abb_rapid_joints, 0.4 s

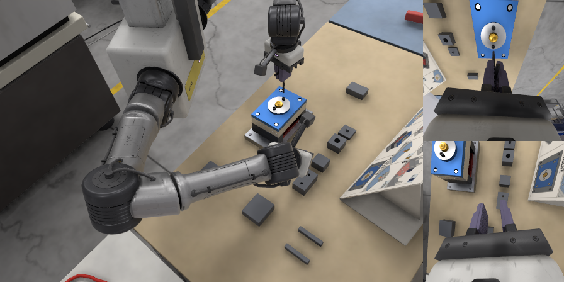R joints -21 114 18 119 143 -48 122, 430 -303 179, 16 63 -76, 97 -24 0, 26. L joints 133 7 -110 107 130 -68 136, 373 -60 215, 0 0 -100, -78 63 0, 4. Torso joints 242. Base. Camera 459 -827 967, -25 55 -80, 96 22 -15
T_ROB_R: MoveAbsJ [-20.6,114.3,18.2,119.4,142.7,-48.0,122.2], vmax, fine, tool0;
T_ROB_R: g_MoveTo 26.3;
T_ROB_L: MoveAbsJ [132.9,6.5,-109.6,107.1,129.9,-68.4,136.2], vmax, fine, tool0;
T_ROB_L: g_MoveTo 4.1;
Set_torso [242.0];
Set_base [0.0,0.0,0.0];

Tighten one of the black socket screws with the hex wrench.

T_ROB_L: MoveAbsJ [134.2,5.2,-113.1,108.0,130.9,-64.5,150.0], vmax, fine, tool0;
T_ROB_L: g_MoveTo 0.0;
Set_base [0.0,0.1,0.0];
